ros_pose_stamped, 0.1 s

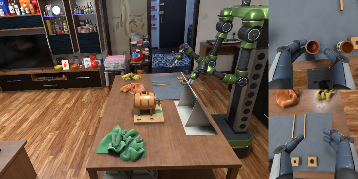R 604 -117 961, 68 6 -73, 7 -100 -2, 52, tips 0 -35 146, 12 34 147, -12 34 147. L 496 139 851, 49 -7 -87, -13 -99 0, 30, tips 0 23 145, 12 -24 146, -12 -24 146. Base. Camera 879 1599 1552, 6 -89 -44, -100 -4 -6
right_pose: {position: {x: 0.6042, y: -0.1173, z: 0.9610}, orientation: {x: -0.930, y: -0.032, z: -0.364, w: 0.021}}
right_gripper: {position: 0.0517}
right_thumb: {thumb_x: 0.0000, thumb_y: -0.0350, thumb_z: 0.1457}
right_index: {index_x: 0.0115, index_y: 0.0337, index_z: 0.1467}
right_middle: {middle_x: -0.0115, middle_y: 0.0340, middle_z: 0.1467}
left_pose: {position: {x: 0.4957, y: 0.1392, z: 0.8512}, orientation: {x: 0.964, y: -0.064, z: 0.256, w: 0.019}}
left_gripper: {position: 0.0299}
left_thumb: {thumb_x: 0.0000, thumb_y: 0.0233, thumb_z: 0.1445}
left_index: {index_x: 0.0115, index_y: -0.0239, index_z: 0.1464}
left_middle: {middle_x: -0.0115, middle_y: -0.0235, middle_z: 0.1463}
base: {forward: 0.0000, left: 0.0000, turn_left: 0.000}

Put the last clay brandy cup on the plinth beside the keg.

right_pose: {position: {x: 0.5832, y: -0.0930, z: 0.9560}, orientation: {x: -0.936, y: -0.042, z: -0.350, w: 0.020}}
right_gripper: {position: 0.0519}
right_thumb: {thumb_x: 0.0000, thumb_y: -0.0352, thumb_z: 0.1457}
right_index: {index_x: 0.0115, index_y: 0.0341, index_z: 0.1467}
right_middle: {middle_x: -0.0115, middle_y: 0.0345, middle_z: 0.1469}
left_pose: {position: {x: 0.5001, y: 0.1404, z: 0.8796}, orientation: {x: 0.963, y: -0.061, z: 0.261, w: 0.017}}
left_gripper: {position: 0.0146}
left_thumb: {thumb_x: 0.0000, thumb_y: 0.0148, thumb_z: 0.1421}
left_index: {index_x: 0.0115, index_y: -0.0149, index_z: 0.1444}
left_middle: {middle_x: -0.0115, middle_y: -0.0156, middle_z: 0.1443}
base: {forward: 0.0000, left: -0.0002, turn_left: 0.000}
